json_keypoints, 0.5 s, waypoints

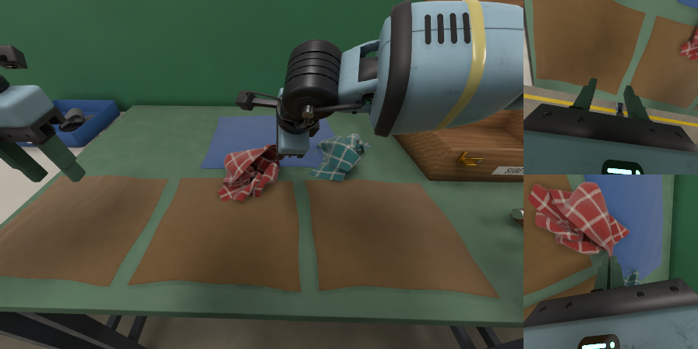R 617 -43 965, 57 10 -82, 82 0 57, 2. L 463 309 1019, 8 -2 -100, -1 -100 2, 50. Base. Head 0 42. Camera 224 1 1229, 74 0 -67, 0 -100 0
{"right": {"points": [549.0, -54.2, 1063.4, 608.1, -42.7, 959.0, 626.1, -42.7, 971.5]}, "left": {"points": [453.3, 312.1, 1138.1, 462.6, 274.5, 1019.3, 463.3, 344.1, 1017.8]}, "base": [0.0, 0.0, 0.000], "head": [0.000, 0.733]}

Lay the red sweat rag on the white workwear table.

{"right": {"points": [562.4, -72.0, 1068.0, 610.4, -47.8, 960.1, 630.8, -49.4, 971.3]}, "left": {"points": [472.5, 269.9, 1131.3, 469.5, 233.0, 1011.9, 493.6, 298.2, 1011.4]}, "head": [-0.003, 0.732]}
